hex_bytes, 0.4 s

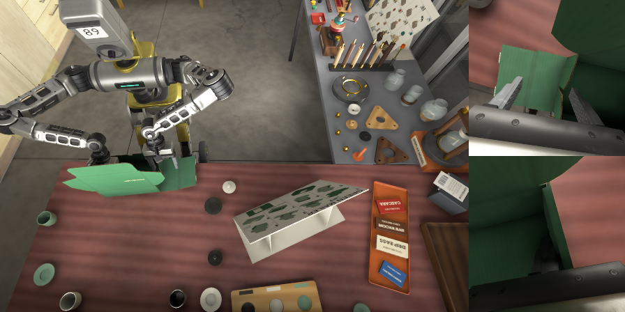R -582 994 397, -7 89 -45, -99 -10 -4, 0. L -313 911 431, 2 97 -26, -100 0 -9, 83. Base. Camera 1014, -2 89 46, 100 3 0

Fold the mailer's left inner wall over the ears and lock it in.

800800800800800800FFF728517A108186127F5000800800800
